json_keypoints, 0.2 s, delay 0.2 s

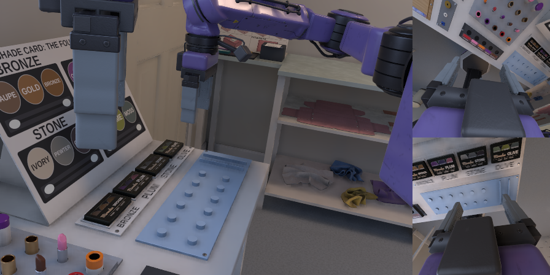R 372 -458 150, 0 0 -100, -39 -92 0, 94. L 514 0 294, 0 0 -100, 0 -100 0, 94. Base. Camera 480 336 409, -16 -92 -37, -99 13 10
{"right": {"points": [372.2, -457.9, 270.0, 394.5, -405.6, 150.0, 349.7, -510.1, 150.0]}, "left": {"points": [513.5, 0.3, 414.0, 513.5, -56.7, 294.0, 513.5, 57.3, 294.0]}, "base": [0.0, 0.0, 0.000]}

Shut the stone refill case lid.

{"done": true}
